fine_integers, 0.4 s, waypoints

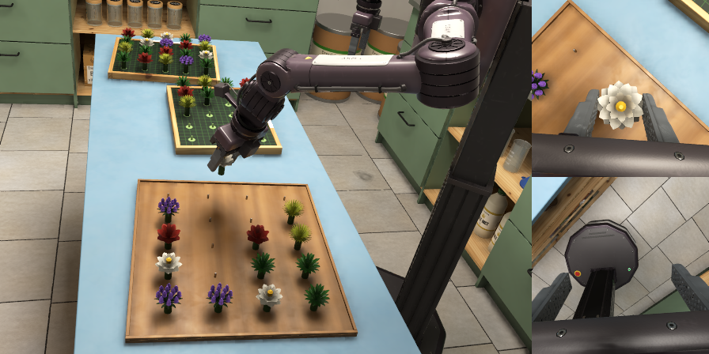R 308 -155 205, 0 0 -100, 0 -100 0, 110. L 404 480 120, 39 -13 -91, -32 -95 0, 45. Base. Camera -7 1368 780, 27 -77 -57, -90 -42 14
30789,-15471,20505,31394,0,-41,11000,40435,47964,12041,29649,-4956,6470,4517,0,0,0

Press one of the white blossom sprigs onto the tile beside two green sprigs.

30772,-15508,20509,31404,1,-31,11000,46969,33990,12007,29749,-4571,6590,3217,12,-10,-4
